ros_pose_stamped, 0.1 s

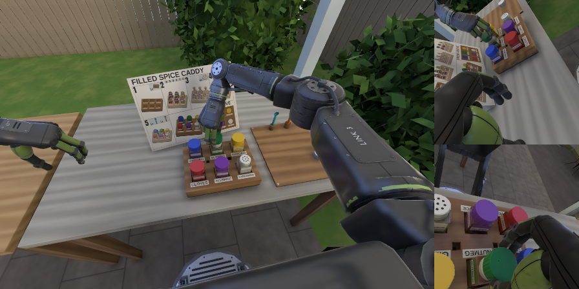R 509 -86 119, -1 -1 -100, -83 56 0, 43, tips 15 16 124, 24 74 125, 6 73 125, -10 43 56, -22 42 51. L 412 333 211, -1 0 -100, -17 99 0, 61, tips 15 -9 125, 24 -85 126, 6 -85 125, -10 -40 66, -21 -39 60. Base. Head -11 50. Camera 99 -13 572, 63 -12 -77, -19 -98 0
right_pose: {position: {x: 0.5088, y: -0.0860, z: 0.1193}, orientation: {x: 0.467, y: -0.884, z: 0.001, w: 0.005}}
right_gripper: {position: 0.0426}
right_thumb: {thumb_x: 0.0149, thumb_y: 0.0159, thumb_z: 0.1242}
right_index: {index_x: 0.0242, index_y: 0.0736, index_z: 0.1251}
right_middle: {middle_x: 0.0061, middle_y: 0.0734, middle_z: 0.1253}
right_ring: {ring_x: -0.0099, ring_y: 0.0432, ring_z: 0.0563}
right_little: {little_x: -0.0217, little_y: 0.0416, little_z: 0.0509}
left_pose: {position: {x: 0.4118, y: 0.3330, z: 0.2110}, orientation: {x: 0.085, y: -0.996, z: 0.000, w: 0.004}}
left_gripper: {position: 0.0608}
left_thumb: {thumb_x: 0.0151, thumb_y: -0.0088, thumb_z: 0.1247}
left_index: {index_x: 0.0241, index_y: -0.0846, index_z: 0.1255}
left_middle: {middle_x: 0.0062, middle_y: -0.0848, middle_z: 0.1255}
left_ring: {ring_x: -0.0096, ring_y: -0.0404, ring_z: 0.0660}
left_little: {little_x: -0.0214, little_y: -0.0388, little_z: 0.0597}
base: {forward: 0.0000, left: 0.0000, turn_left: 0.000}
head: {pan: -0.190, tilt: 0.873}

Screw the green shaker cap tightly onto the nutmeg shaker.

right_pose: {position: {x: 0.5090, y: -0.0858, z: 0.1043}, orientation: {x: 0.467, y: -0.884, z: 0.003, w: 0.006}}
right_gripper: {position: 0.0279}
right_thumb: {thumb_x: 0.0158, thumb_y: 0.0250, thumb_z: 0.1232}
right_index: {index_x: 0.0236, index_y: 0.0689, index_z: 0.1243}
right_middle: {middle_x: 0.0061, middle_y: 0.0687, middle_z: 0.1242}
right_ring: {ring_x: -0.0101, ring_y: 0.0434, ring_z: 0.0562}
right_little: {little_x: -0.0214, little_y: 0.0417, little_z: 0.0508}
left_pose: {position: {x: 0.4118, y: 0.3332, z: 0.2110}, orientation: {x: 0.085, y: -0.996, z: 0.000, w: 0.004}}
left_gripper: {position: 0.0611}
left_thumb: {thumb_x: 0.0151, thumb_y: -0.0084, thumb_z: 0.1247}
left_index: {index_x: 0.0242, index_y: -0.0847, index_z: 0.1255}
left_middle: {middle_x: 0.0062, middle_y: -0.0857, middle_z: 0.1254}
left_ring: {ring_x: -0.0096, ring_y: -0.0405, ring_z: 0.0655}
left_little: {little_x: -0.0212, little_y: -0.0388, little_z: 0.0597}
head: {pan: -0.187, tilt: 0.873}
